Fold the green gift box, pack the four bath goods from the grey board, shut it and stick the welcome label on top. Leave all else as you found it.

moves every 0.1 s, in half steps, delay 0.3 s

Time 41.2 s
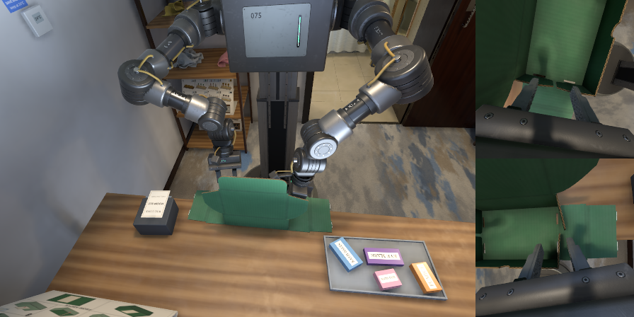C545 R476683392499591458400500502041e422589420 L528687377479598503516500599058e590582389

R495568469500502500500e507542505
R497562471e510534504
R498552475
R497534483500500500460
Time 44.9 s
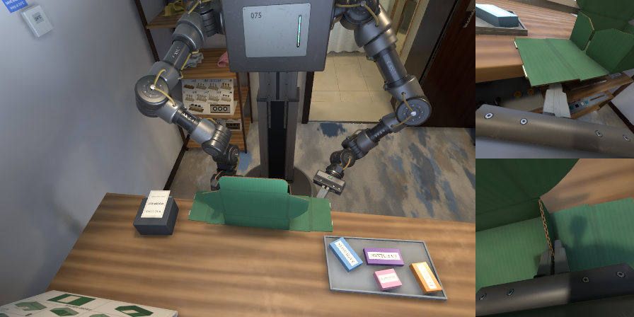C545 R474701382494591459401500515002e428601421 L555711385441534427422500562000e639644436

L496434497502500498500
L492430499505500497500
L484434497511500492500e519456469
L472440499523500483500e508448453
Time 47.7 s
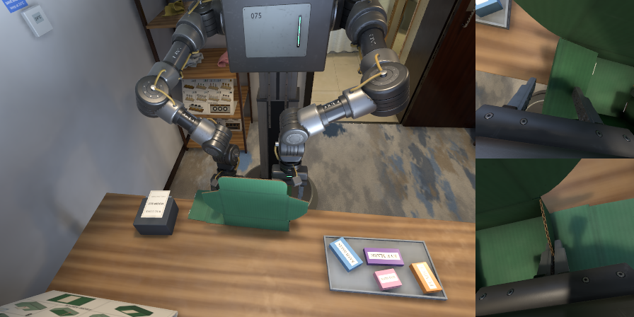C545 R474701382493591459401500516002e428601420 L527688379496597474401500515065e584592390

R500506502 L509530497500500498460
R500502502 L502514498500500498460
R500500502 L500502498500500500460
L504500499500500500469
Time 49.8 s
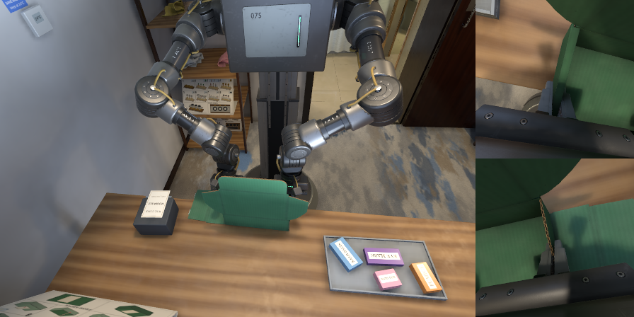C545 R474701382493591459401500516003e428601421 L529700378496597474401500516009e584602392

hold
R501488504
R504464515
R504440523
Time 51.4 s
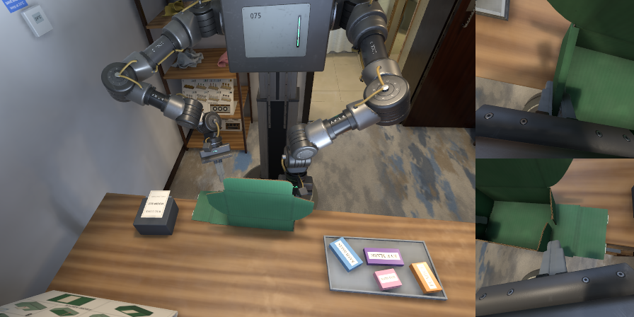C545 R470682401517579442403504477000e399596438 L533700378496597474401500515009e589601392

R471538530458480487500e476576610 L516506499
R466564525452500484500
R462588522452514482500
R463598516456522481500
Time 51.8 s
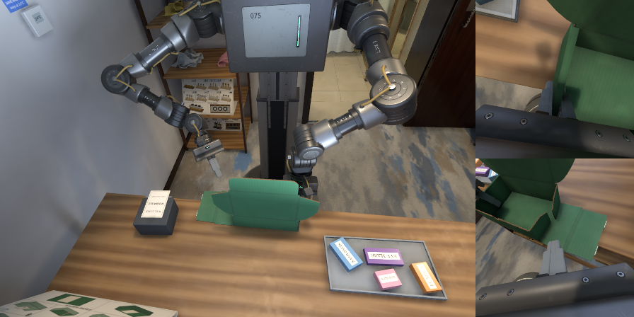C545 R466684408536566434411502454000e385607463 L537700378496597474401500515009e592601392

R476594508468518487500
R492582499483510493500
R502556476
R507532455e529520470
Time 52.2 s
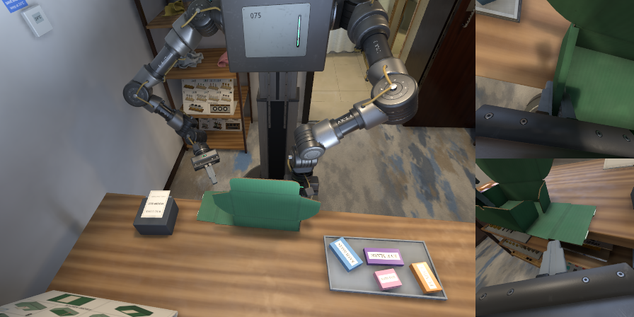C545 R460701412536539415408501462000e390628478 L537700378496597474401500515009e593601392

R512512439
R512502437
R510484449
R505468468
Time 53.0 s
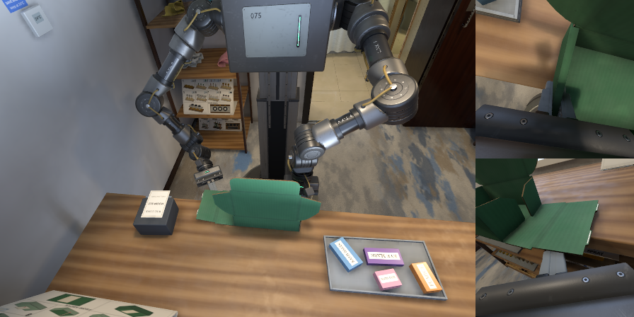C545 R461707397534534412407500464000e400638472 L537700378496597474401500515009e593601392

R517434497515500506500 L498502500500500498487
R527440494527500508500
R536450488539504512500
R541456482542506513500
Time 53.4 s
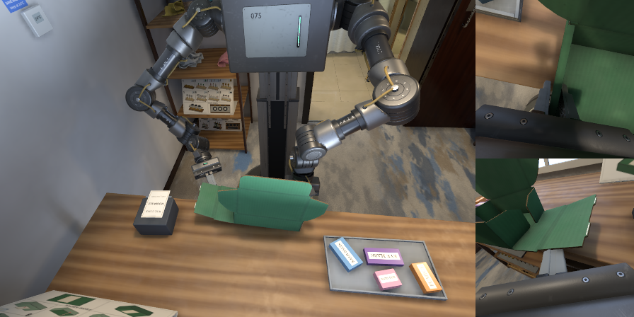C545 R462693397533537413407500464000e394630472 L538700378495597474401499515017e594601392

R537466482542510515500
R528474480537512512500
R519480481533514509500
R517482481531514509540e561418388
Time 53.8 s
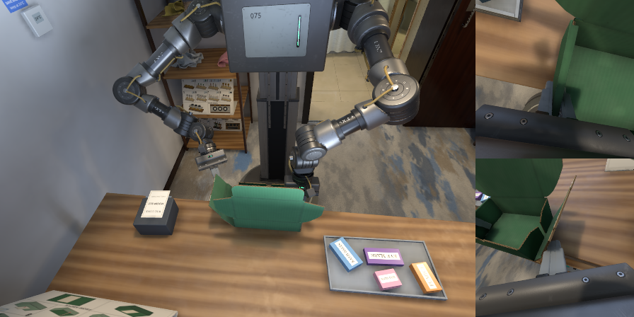C545 R469684395527560425406501467000e391618462 L538700377495597475401498513009e594601392

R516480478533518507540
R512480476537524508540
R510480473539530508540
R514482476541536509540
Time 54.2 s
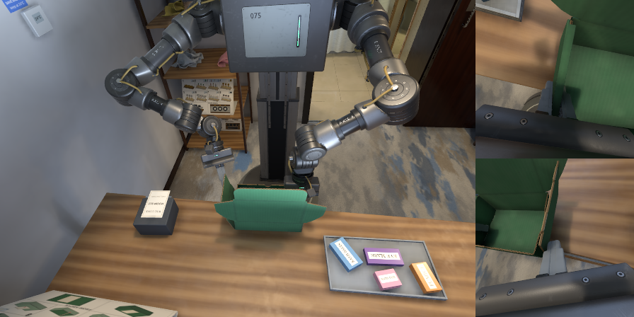C545 R474680392517576438403502475002e397604443 L537700377495597475401498512010e594601392

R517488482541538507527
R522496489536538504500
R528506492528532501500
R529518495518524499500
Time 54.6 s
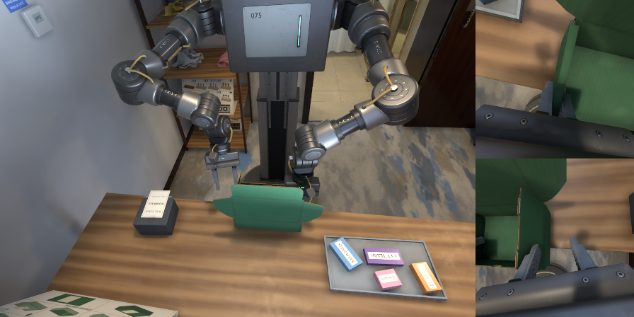C545 R476676388505589454400501492052e415590425 L538700377496596474401500514009e593601392

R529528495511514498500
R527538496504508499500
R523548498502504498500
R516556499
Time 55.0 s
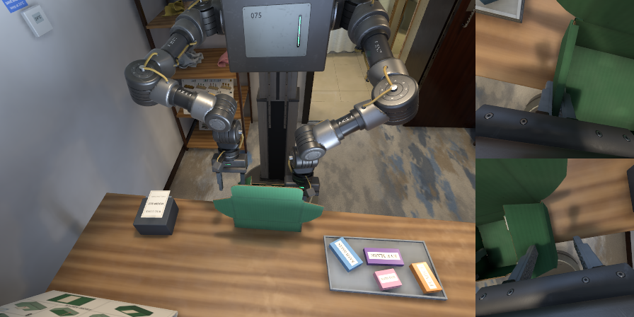C545 R481677386496596473401499513064e428587417 L538700377496596474401500514009e593601392

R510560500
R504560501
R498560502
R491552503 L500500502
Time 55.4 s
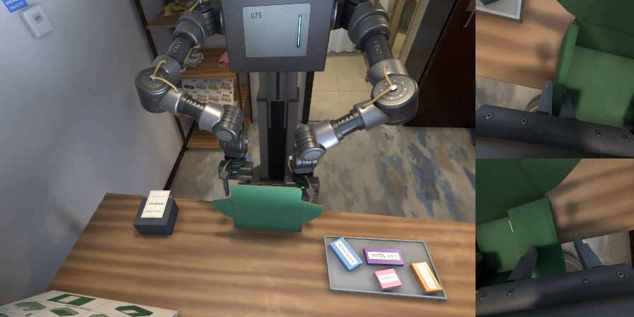C545 R485686385496597475401500515065e433593416 L538700377496596473401500514009e593601392

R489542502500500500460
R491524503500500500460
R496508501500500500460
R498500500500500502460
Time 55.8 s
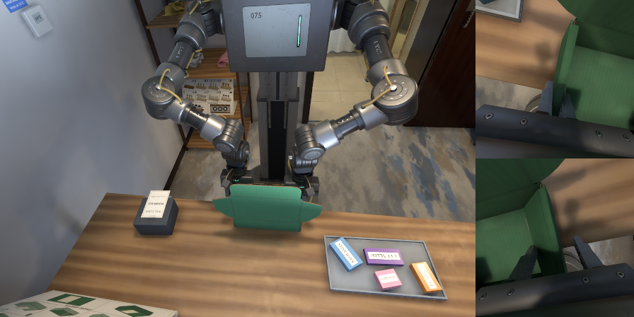C545 R484697385496597474401500515065e435601418 L538700377496596474401500514009e593601392

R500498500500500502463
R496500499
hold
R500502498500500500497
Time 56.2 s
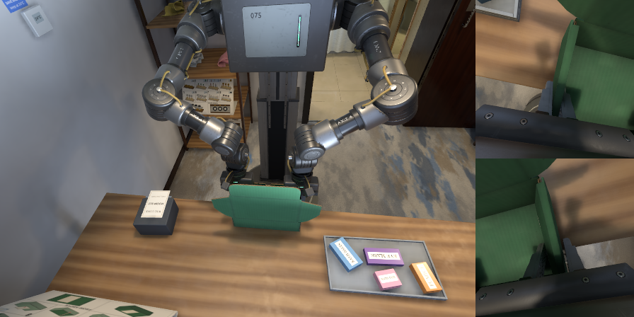C545 R484699386497597474401501515026e434603419 L537700378496597474401500515009e593601392

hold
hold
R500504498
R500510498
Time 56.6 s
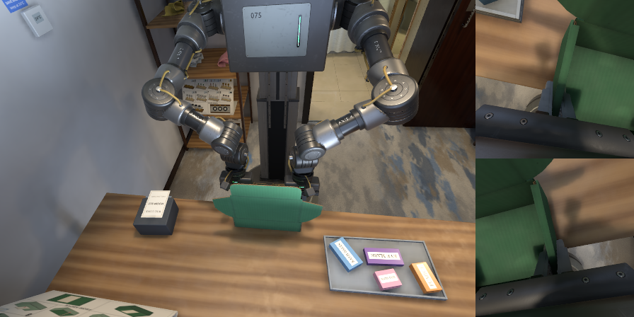C545 R483699386496597474401500515009e434603419 L538700377496596474401500515009e593601392

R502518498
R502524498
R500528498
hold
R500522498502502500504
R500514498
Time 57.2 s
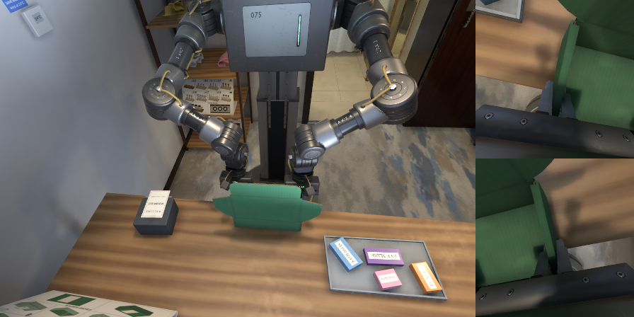C545 R483699386496596473401500515009e434603419 L538700378497596473401500514009e593601392

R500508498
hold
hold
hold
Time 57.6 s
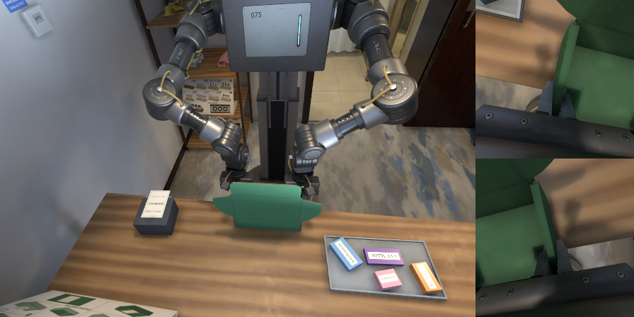C545 R483699386496596473401500515009e434604419 L538700378496596473401500514009e593602392

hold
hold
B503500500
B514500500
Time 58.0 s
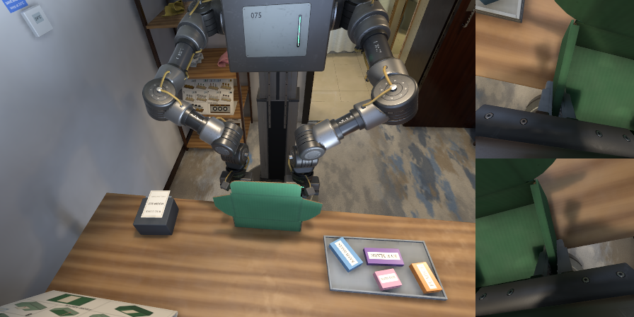C545 R483699386496596473401500515009e434604419 L538700377496596473401500514009e593602392

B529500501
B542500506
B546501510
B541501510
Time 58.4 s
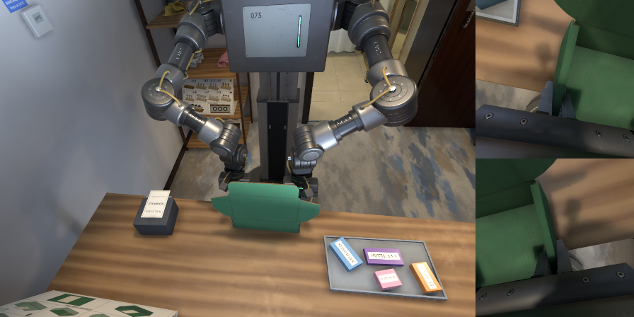C545 R481699384496596474401500517009e433604418 L536700375496596473401501516009e591602389

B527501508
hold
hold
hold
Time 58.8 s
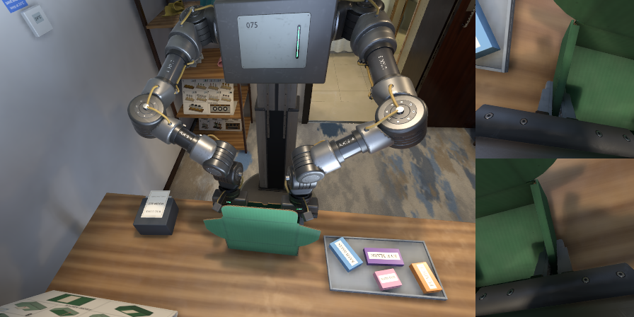C545 R478699364495596474401499516009e429603400 L533700355496596473401500516009e588601372

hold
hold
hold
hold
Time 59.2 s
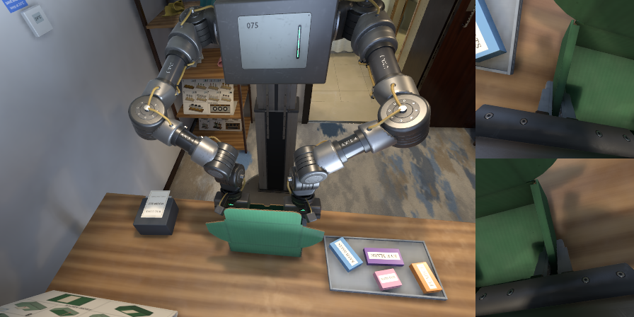C545 R480699364496596473401500514009e430604396 L535700356497596473401500514009e589602370

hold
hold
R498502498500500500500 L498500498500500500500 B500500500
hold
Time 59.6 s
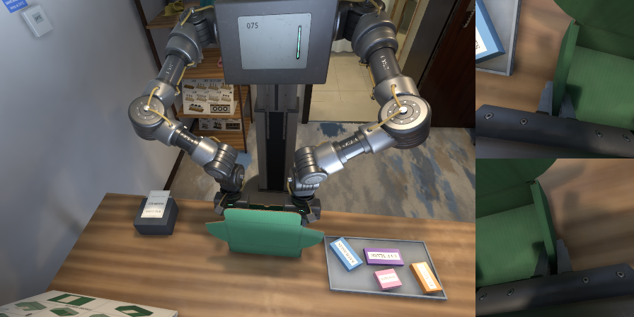C545 R480699363496596473401500515009e430604397 L534700355496596473401500514009e589601370

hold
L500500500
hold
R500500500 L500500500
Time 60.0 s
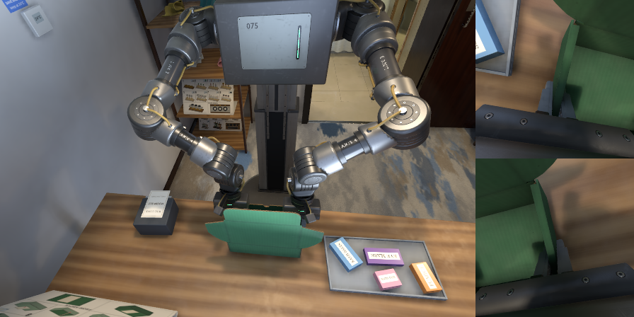C545 R479699363496596473401500515009e430603397 L534700355496596473401500514009e589601370

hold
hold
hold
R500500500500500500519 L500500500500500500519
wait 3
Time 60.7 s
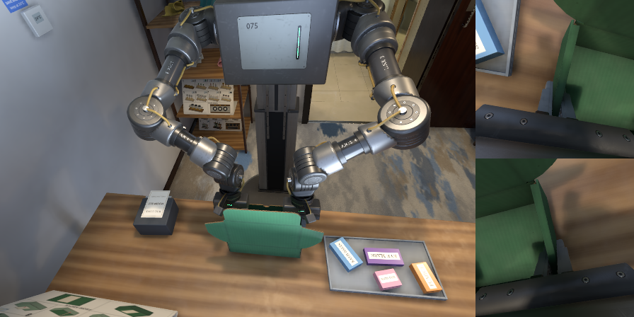C545 R479699363496596473401500515009e430603397 L534700355496596473401500514009e589601370

hold
R501480504 L502480502
R504454511 L503454507498500500500
R504426515500502498500 L502426511496500501500
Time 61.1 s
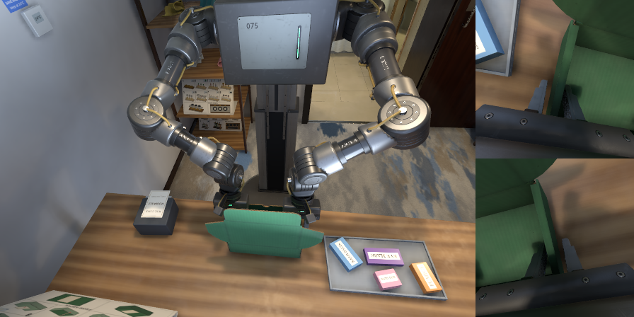C545 R479699363496596473401500515028e430603397 L534700355496596473401500514028e589601370

R501414516501504496472 L502412512496500501500
R492420511504510488500 L513412506496498499500
R482438501506518477500 L527422496498492500500
R469460491510528465500 L552446478498486500500
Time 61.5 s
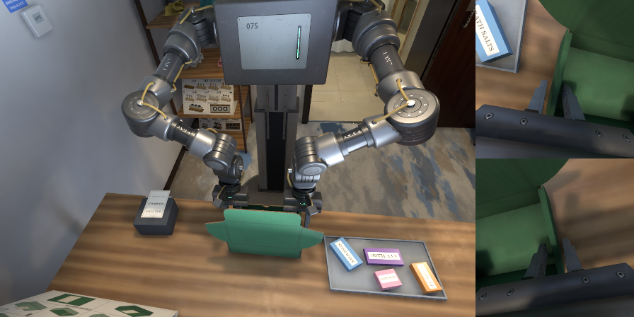C545 R480689365497596473401501515028e428599396 L534690356496596471401500514028e590597369

R464470484511536455500 L577470460500478500540e566468503
R462476484512538449500 L596492447500470500540e576482508
R460476481512540449500 L601504439500464500537
R460478483510540449500 L589520439500456500500
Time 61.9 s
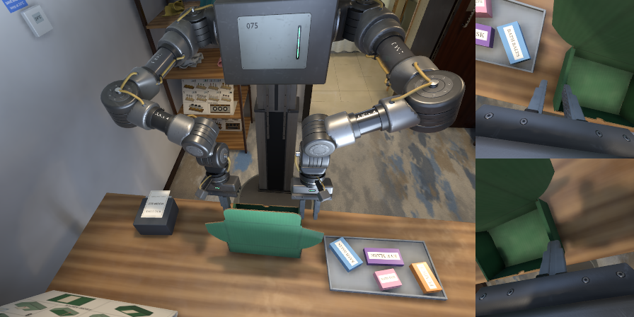C545 R476678365510597477406517530000e417592400 L542676354498595469400500508028e596586367

R460478481510540449500 L568534440500448500500
R458480483511540447500 L547538449500452498500
R458478481513540447500 L529532460500462498500
R460478481515540448500e456520562 L516518476500478500500
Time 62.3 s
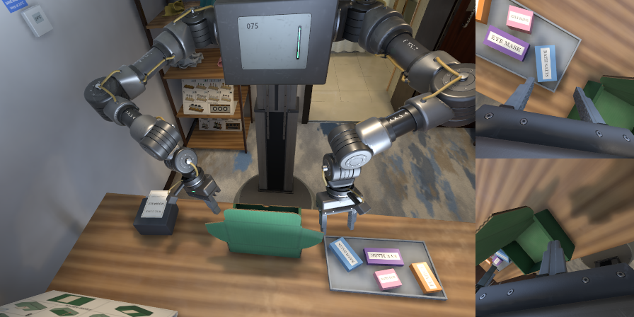C545 R468673362537590478429543555000e398595413 L560678343505595470402499481071e609585369

R465476478516536448500 L506508491498490500500
R472478475522532449500
R476480472528526450500 L500500502500500500500
R481482465535518449500 L500500500
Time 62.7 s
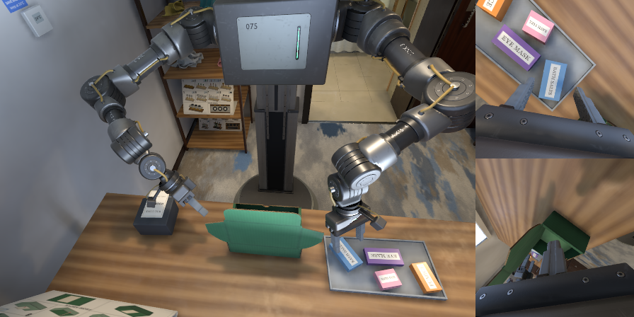C545 R460669358560575471465557575000e387600427 L565684335512595472409500459071e608589369

R488484462539512449500
R494484461541506450500
R498484461542504450500
R498484461542504450500
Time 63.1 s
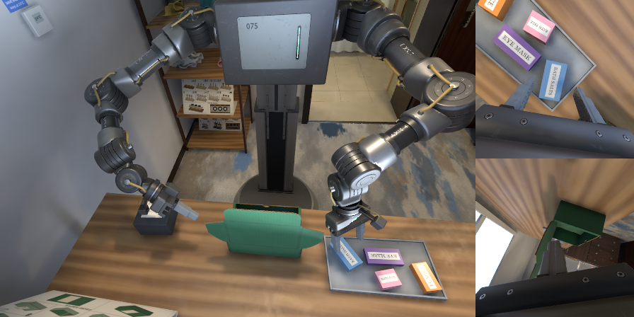C545 R455665352578556473497546588000e386604431 L565684336513595472409500459071e608589369

R496486463542504454500
R495488469535502461500
R496488473525502472500
R498492486513502482500
